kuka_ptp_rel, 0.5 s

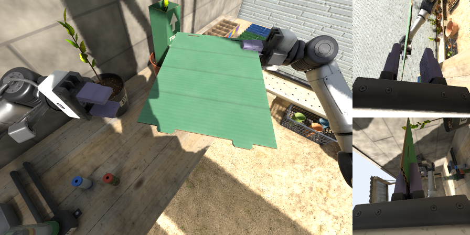R joints 64 48 -41 88 137 -53 39, 608 -222 349, 26 97 0, -6 2 -100, 2. L joints 76 57 -63 115 -15 51 -158, 420 127 353, -26 -97 0, 0 0 -100, 35. Torso joints 293. Base. Head -3 57. Camera 230 -4 579, 54 -3 -84, -5 -100 0

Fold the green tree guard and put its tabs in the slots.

R: PTP_REL {A1 0.03, A2 -0.02, A3 0.00, A4 -0.05, A5 -0.01, A6 -0.02, A7 -0.01}
R: GRIP(0.3)
L: PTP_REL {A1 1.65, A2 -5.01, A3 -1.57, A4 2.93, A5 -3.12, A6 -7.09, A7 4.40}
